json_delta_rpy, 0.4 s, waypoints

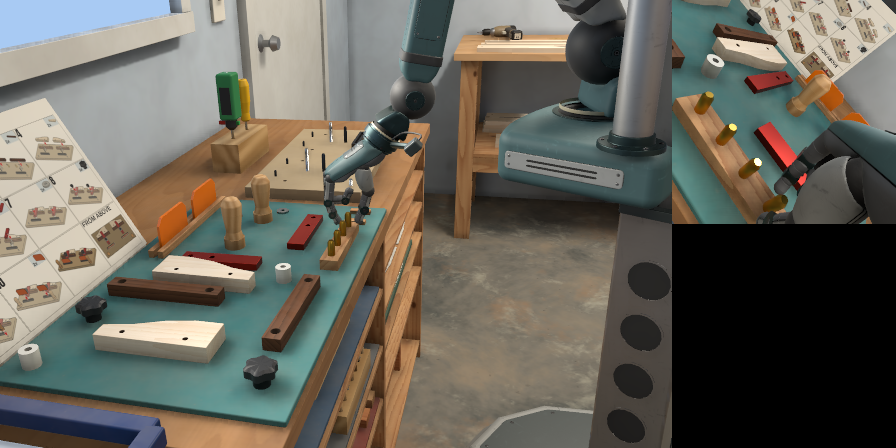R 372 299 845, 0 0 -100, 72 69 0, 11, tips 15 28 124, 15 65 125, 6 44 74. Base. Camera -340 1088 1284, 63 -67 -39, -74 -67 -3

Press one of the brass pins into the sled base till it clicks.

{"arm": {"position": {"x": -5.0, "y": 3.7, "z": -0.1}, "rotation": {"roll": 0.2, "pitch": 0.3, "yaw": 0.2}, "thumb": {"thumb_x": 0.0, "thumb_y": 0.1, "thumb_z": 0.0}, "index": {"index_x": 0.0, "index_y": 0.2, "index_z": 0.0}, "middle": {"middle_x": -0.1, "middle_y": -0.1, "middle_z": 0.0}}}
